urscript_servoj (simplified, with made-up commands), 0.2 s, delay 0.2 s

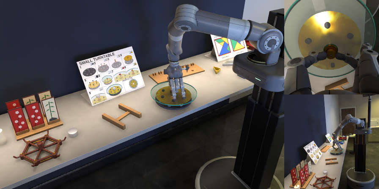R joints 23 70 -50 110 65 58 147, 282 -427 81, 2 5 -100, 22 97 5, 22, tips 0 -25 158, 30 102 174, 0 20 159, -30 99 175. Torso joints 950. Base. Camera 1101 822 972, -36 -77 -53, -89 45 -4
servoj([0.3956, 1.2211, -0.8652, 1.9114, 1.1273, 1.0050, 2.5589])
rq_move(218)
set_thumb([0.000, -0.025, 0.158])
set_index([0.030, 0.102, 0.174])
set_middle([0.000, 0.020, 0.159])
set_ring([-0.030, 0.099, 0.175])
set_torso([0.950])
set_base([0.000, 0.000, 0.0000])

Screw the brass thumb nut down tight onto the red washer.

servoj([0.3634, 1.2591, -0.9102, 1.9186, 1.1709, 1.0691, 2.8925])
rq_move(242)
set_thumb([0.000, -0.007, 0.148])
set_index([0.030, 0.108, 0.170])
set_middle([0.000, -0.008, 0.143])
